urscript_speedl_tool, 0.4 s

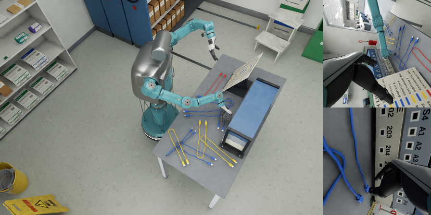R 372 1680 865, -23 70 -67, 95 0 -32, 14, tips 15 26 125, 15 67 126, 6 44 74. L 325 1350 1301, 58 79 -18, 30 -1 95, 96, tips 15 12 123, 21 -106 124, 4 -106 125. Base. Camera 2526, -7 85 52, 100 9 0

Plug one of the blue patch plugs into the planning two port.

speedl(in_tool([-0.006, 0.000, 0.014, 0.00, -0.01, 0.00]), a=5) # right
rq_move(219) # right
set_thumb([0.000, 0.000, 0.000]) # right
set_index([0.000, 0.000, 0.000]) # right
set_middle([0.000, 0.000, 0.000]) # right
speedl(in_tool([0.000, 0.000, 0.000, 0.00, 0.00, 0.00]), a=5) # left
rq_move(0) # left
set_thumb([0.000, 0.000, 0.000]) # left
set_index([0.000, 0.000, 0.000]) # left
set_middle([0.000, 0.000, 0.000]) # left
set_base([0.000, 0.000, 0.000])
